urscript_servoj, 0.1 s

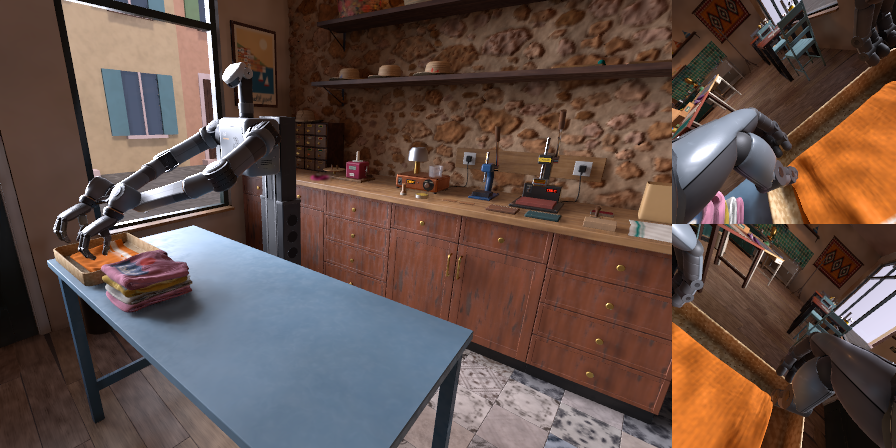R joints 52 34 -64 68 32 -38 47, 746 -115 96, 14 4 -99, 96 23 15, 21, tips 17 28 123, 25 65 124, 6 65 125, -14 65 121. L joints 58 34 -76 76 29 -58 78, 699 85 87, 2 1 -100, -99 -10 -3, 24, tips 17 -26 124, 25 -67 124, 6 -67 125, -14 -67 121. Torso joints 727. Base. Camera 837 1474 562, -64 -71 -30, -74 67 2
servoj([0.9063, 0.5961, -1.1093, 1.1886, 0.5665, -0.6718, 0.8166]) # right
rq_move(200) # right
set_thumb([0.017, 0.028, 0.123]) # right
set_index([0.025, 0.065, 0.124]) # right
set_middle([0.006, 0.065, 0.125]) # right
set_ring([-0.014, 0.065, 0.121]) # right
servoj([1.0083, 0.5905, -1.3185, 1.3222, 0.5140, -1.0100, 1.3533]) # left
rq_move(190) # left
set_thumb([0.017, -0.026, 0.124]) # left
set_index([0.025, -0.067, 0.124]) # left
set_middle([0.006, -0.067, 0.125]) # left
set_ring([-0.014, -0.067, 0.121]) # left
set_torso([0.727])
set_base([0.000, 0.000, 0.0000])

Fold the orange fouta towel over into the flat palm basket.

servoj([0.9174, 0.6300, -1.0953, 1.2441, 0.5957, -0.7073, 0.8006]) # right
set_thumb([0.017, 0.028, 0.124]) # right
set_index([0.026, 0.066, 0.125]) # right
servoj([1.0237, 0.6129, -1.2974, 1.3589, 0.5383, -1.0418, 1.3335]) # left
rq_move(191) # left
set_index([0.025, -0.068, 0.125]) # left
